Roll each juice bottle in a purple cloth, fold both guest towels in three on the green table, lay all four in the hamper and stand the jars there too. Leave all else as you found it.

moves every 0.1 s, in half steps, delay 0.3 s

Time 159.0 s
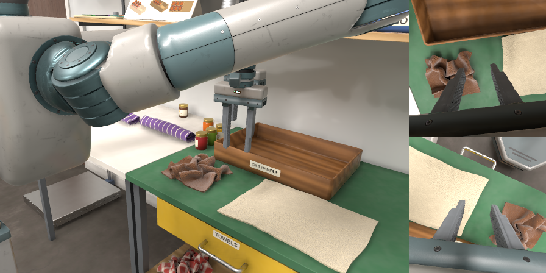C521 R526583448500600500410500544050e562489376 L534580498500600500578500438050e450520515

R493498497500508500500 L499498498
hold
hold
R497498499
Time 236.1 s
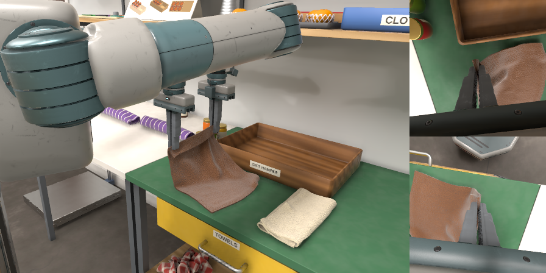C521 R479597477499600499422500562004e537504419 L512597517500600501578500438006e436525553

R450568534 L461566531
R452562533 L463560530
R454560531 L461558529
R459552528 L468550524
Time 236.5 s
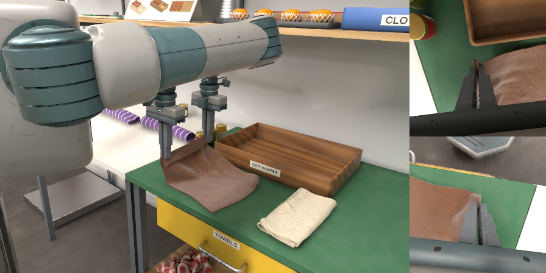C521 R472608483500600499422500562004e530511427 L506608523500600500578500438006e429530555

R464546522 L473544521
R471538517e474552518 L478536517
R474534515e479560512 L481532515
R481524508e489554502 L488520508
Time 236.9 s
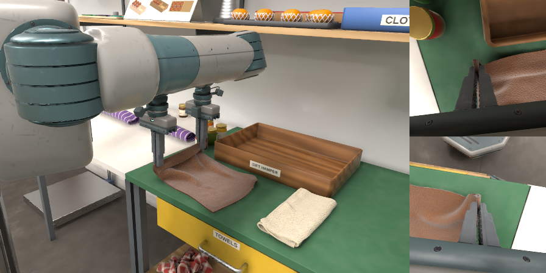C521 R465619489500600499422500562004e522521435 L500619528500600500578500438006e422535556

R488512503 L493510504
hold
hold
hold
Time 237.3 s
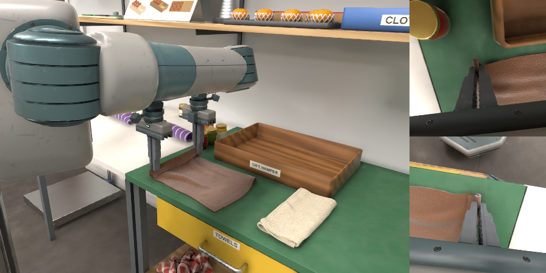C521 R462623491499600499422500562004e520528436 L497623530500600500578500438006e419536557

hold
R501492494502500503500 L502492496502500503500
R506482491503500505500 L504486495503500505500
R511476488504500507500 L507480493506500505500
R512472485504500507500 L509478492507500507500
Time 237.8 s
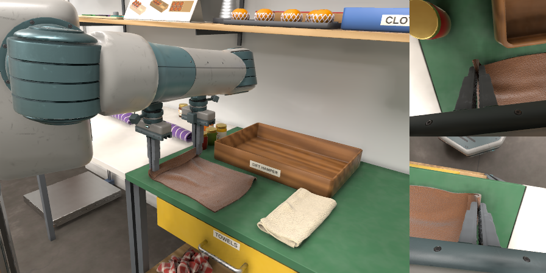C521 R461623492499600500422500562004e520529436 L497624530500600501578501438006e419536557

R518472480504500507500 L514476485
R525470476504500507500 L521474481504500507500
R535472469504502507500 L528474476504500507500
R537476465504500507500 L532478473504500507500
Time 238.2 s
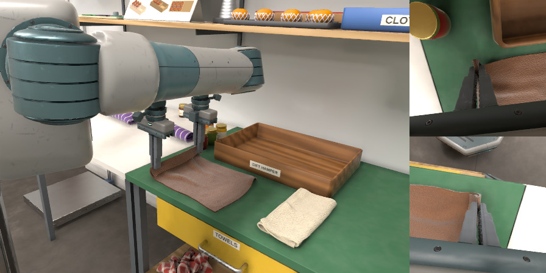C521 R463620490496600503422495562004e525527432 L498621529497600503578505438006e423535556

R535484466503500505500 L529484475506500505500
R529492471503500505500 L527490479
R525496476 L522494483504500502500
R523498477502500503500 L520496484502500503500
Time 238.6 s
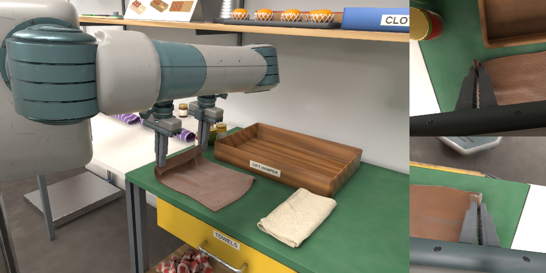C521 R469616486493600505422492562004e531525427 L502618526493600505578508438006e428534554

R528502474502500503500e533498463 L523500480503500505500
R535508466503500505500 L529506475505500504500e549506479
R538516464503500505500 L531512474506500505500e554506476
R537520465503500508500 L531516474
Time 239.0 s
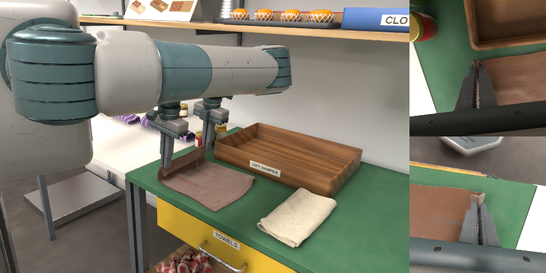C521 R474616482491599507422489562004e537525420 L506618523491599507578511438006e436535552

R530526470 L526520478505500504500
R525526476503500505500 L520520484505500504500
R515520483 L514514488
hold
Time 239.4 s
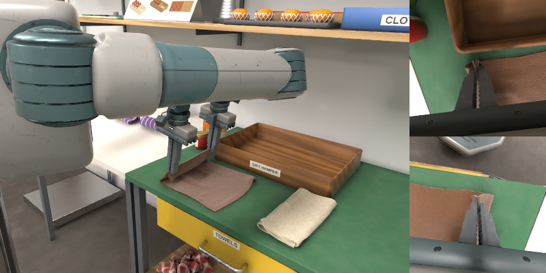C521 R479618477489599509423486562004e542526414 L511620519489599509577514438006e442535549

hold
hold
L499498498
hold
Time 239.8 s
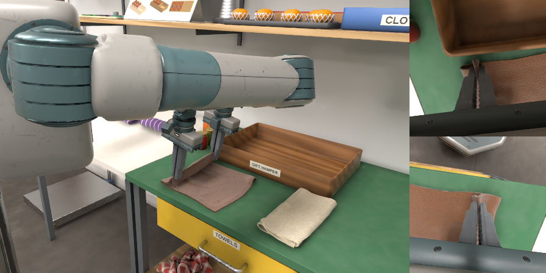C521 R482621475487599510423484562004e545529409 L513622518487599511577516438006e447537547

R498502497 L499500498
R500514493 L501508497
R502528492 L499518496500500500500
R502526492 L499516496
L501510497
hold
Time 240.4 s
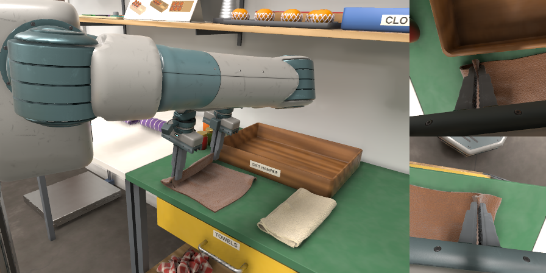C521 R482622475487599510423484561004e545529409 L513623517488599511577516438006e447537546

hold
hold
R502500492500500500516 L504496495500500500514
R507498488500500500530 L510494490500500500529
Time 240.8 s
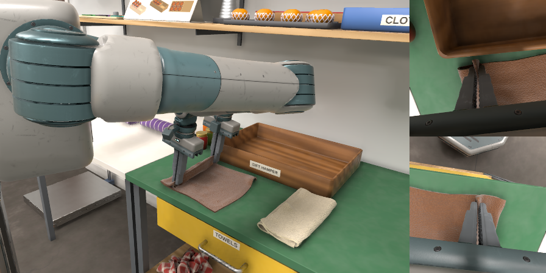C521 R483625474487599510423484562004e545531408 L513625517488599510577516438006e447539546

R513496484 L516492484
R520490484 L518490480
R519480485 L515480483
R514470488500500500504 L512470485500500500504
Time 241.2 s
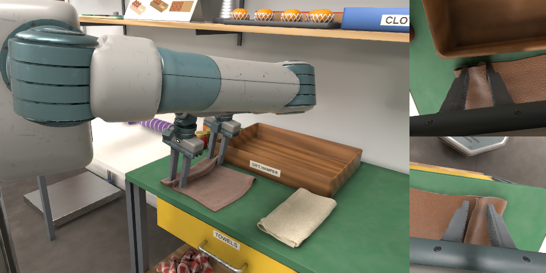C521 R484625473487599510423484561034e546531407 L515625516488599510577516438035e448539545

R510462490 L508462487
R510456490499500498500 L510456486499500498500
R520438487493500493500e506442498 L519438475496500493500
R530420480488500486500e501422509 L529418464490500485500
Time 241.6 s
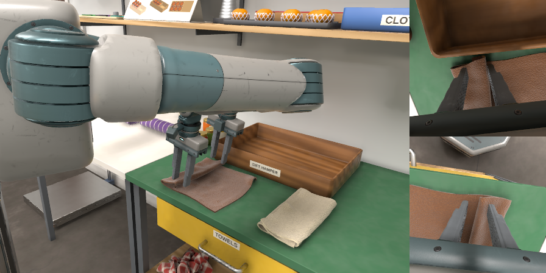C521 R486622471487599510423484562038e548529404 L517621514487599510577516438039e451537544

R536406475485500481500e495406511 L536404454485500481500
R536404475484500480500e491408511 L536404454484500480500e497462507
R525428480487500485500 L529428464
R515458487 L517458479
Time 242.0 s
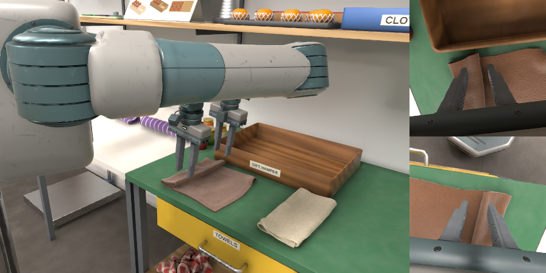C521 R491611469493600506422491562038e549518405 L521610510494600506578509438039e451532545

hold
L502494496499500498500
L501496497
hold
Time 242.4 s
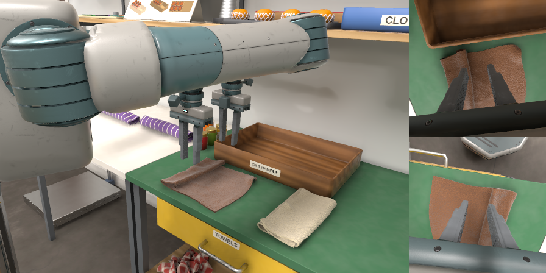C521 R494602467499600500422499562038e548510406 L524602505500600501578501438039e451529546

R494502502 L494502499
R472522519498500497500 L471522515498500497500
R447548539496500493500 L446548534496500493497
R425566553494500492500 L421566551493500493500
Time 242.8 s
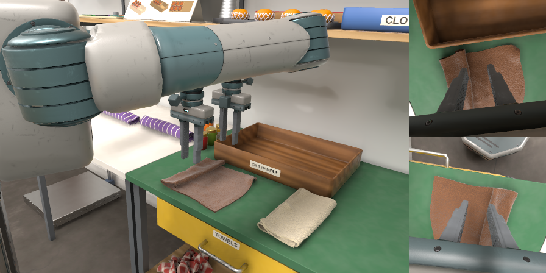C521 R494602467500600500422500562038e547509406 L525601505500600501578500438039e450529546

R415574563493500490500 L411574558492500491500
R413574564493500490500e405554606 L410576559492500491500e419530526
R417574559493500490500e402554598 L415574553493500490500e384532533
R440568540e427548567 L440568536494500492500
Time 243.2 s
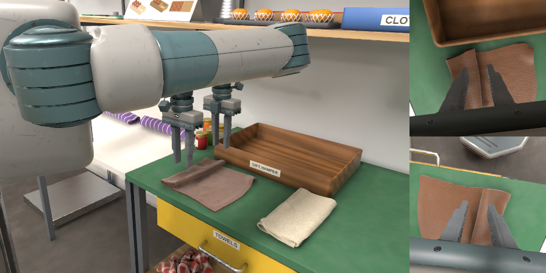C521 R484611475503600496422505562038e538516420 L515611512504600498578496438036e437534552

R467562522 L463562520
R486558507 L487556506
R497554499e493554500 L497552499
R499538498e496546498 L499538498
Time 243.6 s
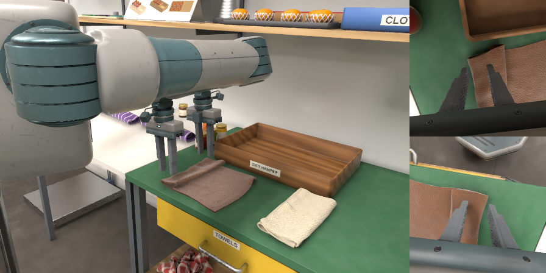C521 R474621482508599493422510562038e526522431 L504621519508600494578490438036e424537555

hold
hold
R499502498500500500497
hold
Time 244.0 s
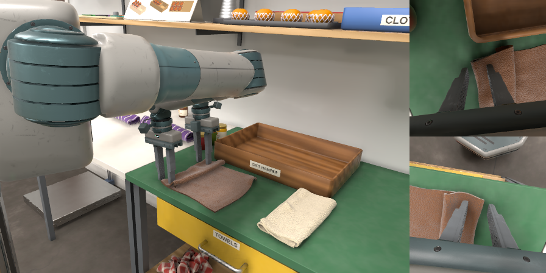C521 R473629483508599493422510562038e524529432 L504629520508599494578490438036e422542555

hold
hold
hold
hold
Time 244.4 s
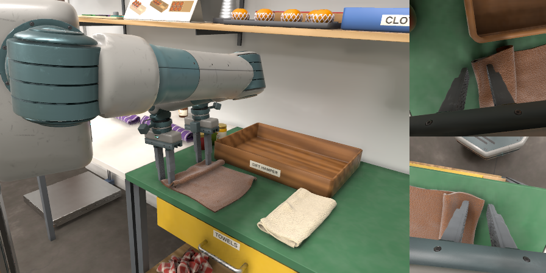C521 R473629483508599493422511562036e524530432 L504629520509599494578489438036e421542555

R499502498503500501494 L499502498501500502494
R501502497 L501502497
R502502496501500502492 L501500494501500502494
R503502493 L503500493
R504502492501500502493 L504500492501500502494
R506502491 L506500491
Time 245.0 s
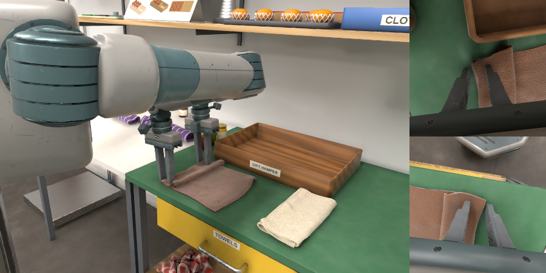C521 R474629482508599493422511562024e524530432 L504629519509599494578490438025e422542555

R506502491501500502493 L506500491500500500493
R508502490 L508500490
R506502491500500500496 L508500490500500500495
R508502490 L509500489
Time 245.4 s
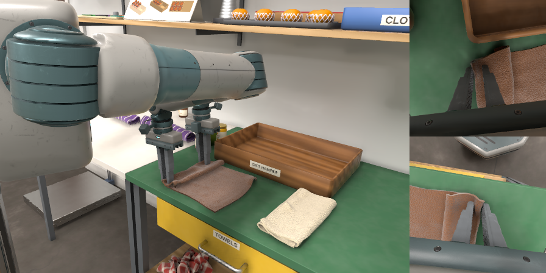C521 R474629482508599493422511562012e525530432 L504629519508599494578490438013e422542555

R509502489500500500497 L511502488500500500497
hold
hold
hold
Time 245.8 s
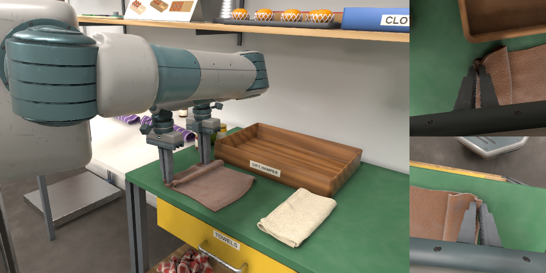C521 R475629481508599494422510562005e526530431 L505629518508600494578490438006e424542554

R505504494499500498497 L503502498500500500497
R504504495499500498504
L504504499
L504504499502500499504
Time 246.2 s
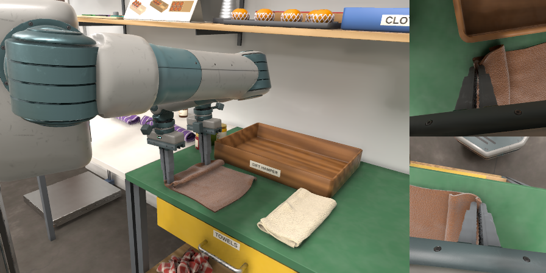C521 R475629481507600494422510562005e527530430 L506629517508600494578490438005e425542554

hold
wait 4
R505484494500500500500 L503484498
R505462494501500502500 L508464497
R509442489 L513442494501500502500
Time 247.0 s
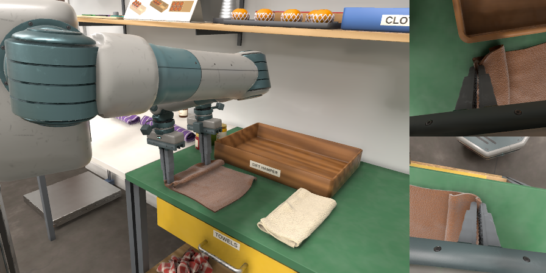C521 R475629481508600494422510562005e527530430 L506629517508600494578490438005e425543554

R510428483502500503500 L515428487502500503500
R519422475502500503500 L523418480503500505500
R527420469503500505500e543444461 L530420473503500505500
R536424461503500505500e550448449 L542424466503500505500e539480493
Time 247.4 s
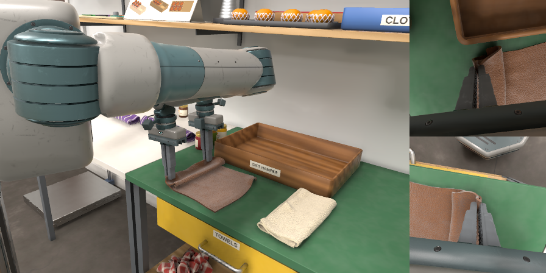C521 R477623480507600494422509562005e528527429 L507624517508600495578491438005e425541554

R547430456503500505500e554452437 L551432461503500505500e572466478
R554440448503500505500e556460430 L558440453506500505500
R559450445503500505500 L563450450506500505500
R564462442503500505500 L565462443506502505500
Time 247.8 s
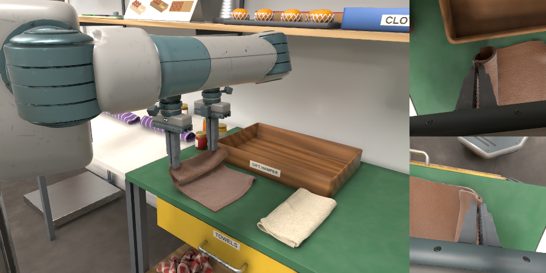C521 R482610474504600497422505562005e537517420 L514610512505600496578493438005e434535552

R568474439 L570472443
R571486437502500503500 L570486440505500504500
R569496441502500503500 L569496441
R550502456502500503500 L550500456504500502500
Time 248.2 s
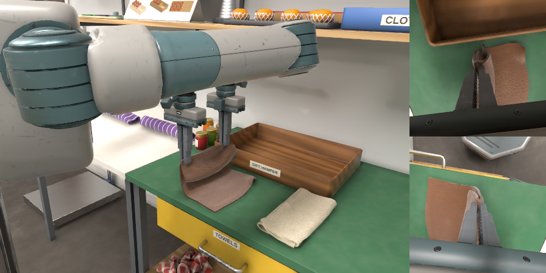C521 R491604467502600499422502562005e545512411 L523604505502600499578498438005e445531548

hold
hold
hold
R499498498
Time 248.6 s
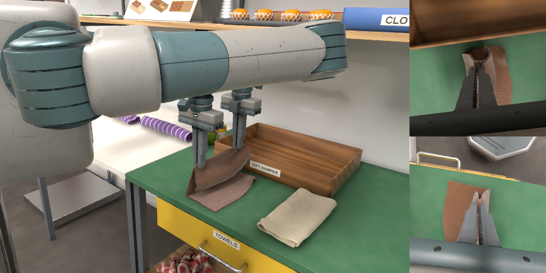C521 R502603458500600500422500562005e553512396 L533603497500600501578501438005e460531539

hold
hold
hold
hold
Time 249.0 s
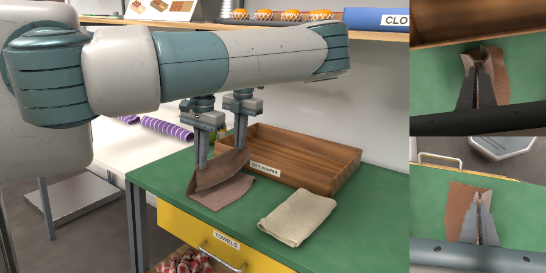C521 R502603458500600500422500562005e554512395 L534603497501600501578500438005e460531539

hold
hold
hold
hold
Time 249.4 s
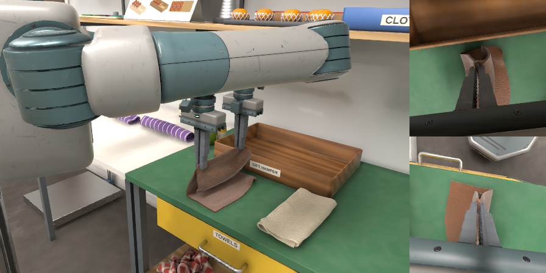C521 R502603458500600500422500562005e554512395 L534603497500600501578500438005e460531539

hold
hold
hold
R496498501 L496498501500500500500
R477496513498500497500 L479494512495500496500
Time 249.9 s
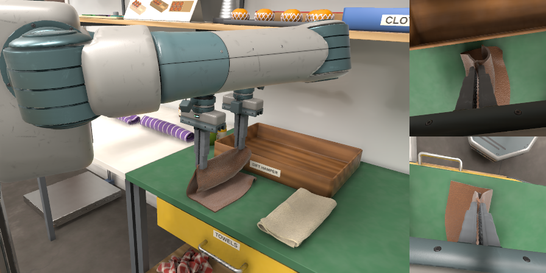C521 R502603458500600500422500562005e554512395 L534603497500600501578500438005e460531539

R460494530493500493500 L460492527492500491500e442498539
R444498543489500488500 L444496543489500488500
R434506549488500486500 L436504551488500486500
R433518551489500483500 L433518551488500486500
R434528549490500485500e419514608 L434528549488500486500
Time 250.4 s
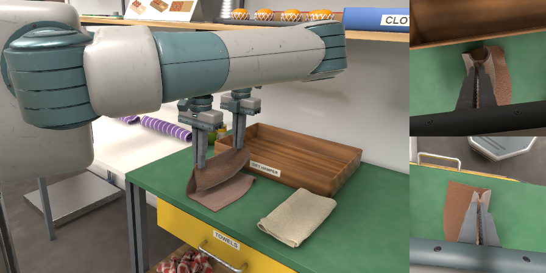C521 R500603460501600499422502562005e551512399 L531603499502600499578498438005e456531542

R437538546490500485500e418516600 L437538546488500486500
R440546543490500485500e413528596 L443544544488500486500
R445556540490500485500 L447556539488500486500
R452562535490500485500 L452560535489500483500
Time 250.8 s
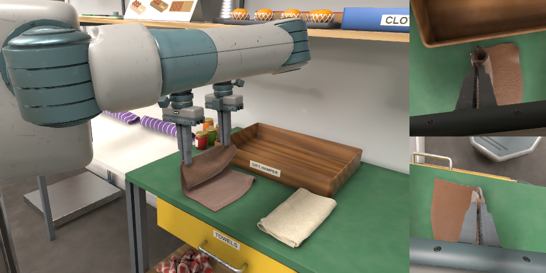C521 R489605468509599492422512562005e540512417 L521605507510599493578488438005e439533551

R460566530490500485500e427574559 L460566530489500483500
R467566522490500485500e435596547 L465566524489500483500
R475560517e453602527 L475560517
R481552511e467584515 L482552512
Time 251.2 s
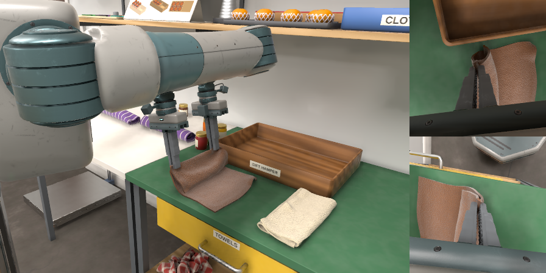C521 R481614475517597485424523561005e526517431 L512613514518598486576478439005e423538556

R489532505 L490532507
hold
L496506498
hold
